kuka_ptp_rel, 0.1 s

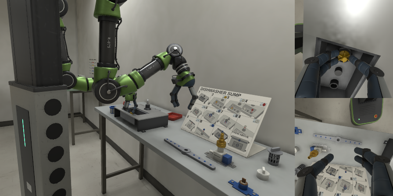R joints 28 -10 133 -37 -102 -129, 322 -422 224, 0 1 -100, 7 100 1, 51, tips 0 -34 145, 12 34 147, -12 34 147. L joints -22 0 94 -13 -55 -160, 505 68 54, 1 0 -100, 99 -11 1, 24, tips 0 21 145, 12 -19 146, -12 -20 146. Torso joints 777. Base. Camera -430 -795 413, 78 60 -19, 61 -79 4

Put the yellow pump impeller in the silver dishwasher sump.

R: GRIP(50.9)
L: PTP_REL {A1 0.00, A2 0.00, A3 0.17, A4 0.03, A5 -0.16, A6 -0.05}
L: GRIP(29.9)
